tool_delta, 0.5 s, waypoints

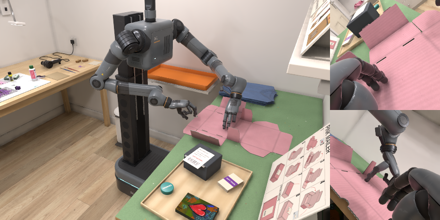R 145 697 1195, 55 83 -7, 83 -55 -11, 35, tips 17 21 123, 26 72 125, 6 72 125, -13 40 66. L 353 722 1162, 1 100 -2, 38 2 92, 82, tips 16 3 124, 28 -97 125, 6 -95 125, -13 -41 66. Base. Camera 741, 0 49 87, 100 -1 0

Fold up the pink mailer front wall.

R499486529500500500501t501499500i500500500m500500500r500500500 L500502511496502500503t501500500i500500500m500493501r500500500 B500500500
